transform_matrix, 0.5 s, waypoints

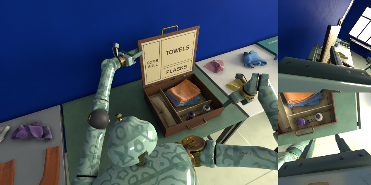R 267 -563 234, 25 0 -97, -1 -100 0, 64. L 714 -229 380, 34 -94 -5, -92 -34 17, 35. Base. Camera -30 48 924, 62 -22 -75, -38 -92 -5
right matrix: 0.968 -0.010 0.252 0.267 -0.011 -1.000 0.000 -0.563 0.252 -0.003 -0.968 0.234; gripper: 0.064
left matrix: 0.176 -0.924 0.338 0.714 0.007 -0.343 -0.939 -0.229 0.984 0.168 -0.054 0.380; gripper: 0.035
base: 0.000 0.000 0.000

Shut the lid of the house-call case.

left matrix: 0.140 -0.932 0.334 0.707 0.003 -0.337 -0.942 -0.230 0.990 0.133 -0.044 0.383; gripper: 0.030
